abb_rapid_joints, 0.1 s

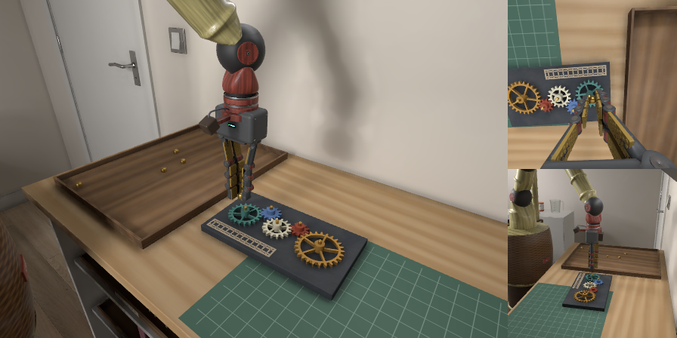R joints 16 26 27 85 0 43 -33, 616 -168 925, -1 1 -100, -29 96 1, 14. Torso joints 247. Camera 316 -639 1277, 51 72 -48, 82 -58 0
MoveAbsJ [16.2,25.6,26.8,85.4,0.4,42.7,-33.2], vmax, fine, tool0;
g_MoveTo 13.5;
Set_torso [247.5];

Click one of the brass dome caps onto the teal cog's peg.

MoveAbsJ [16.8,26.8,27.2,84.6,-0.1,41.5,-33.4], vmax, fine, tool0;
g_MoveTo 0.3;
